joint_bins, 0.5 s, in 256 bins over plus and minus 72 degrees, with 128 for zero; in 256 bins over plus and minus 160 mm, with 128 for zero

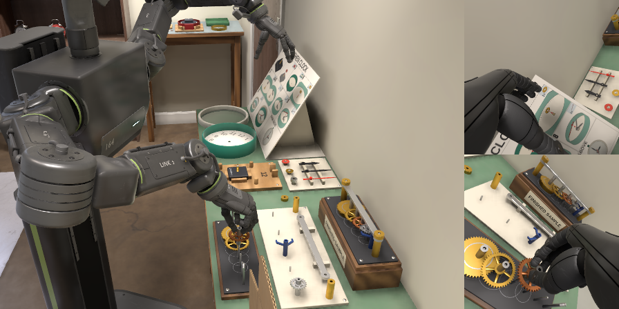R joints 103 48 -117 131 47 -55 74, 443 -103 100, 0 0 -100, 91 42 0, 4, tips 14 32 104, 20 48 104, 5 49 105, -9 34 51, -18 34 46. L joints 46 117 -29 121 106 -62 18, 380 424 313, 0 0 -100, -100 0 0, 81, tips 13 10 103, 18 -89 104, 3 -90 105, -11 -90 102, -24 -88 86. Torso joints 696. Base. Camera 674 -824 694, -28 83 -48, 95 32 0

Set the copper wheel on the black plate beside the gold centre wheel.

126 127 128 127 125 129 129 0 128 128 128 128 128 128 128 128 128 128 128 128 128 128 128 128 128 128 128 128 128 128 255 128 128 128 128 128 128 128 128 128 128 128 128 128 128 128 128 128 128 128
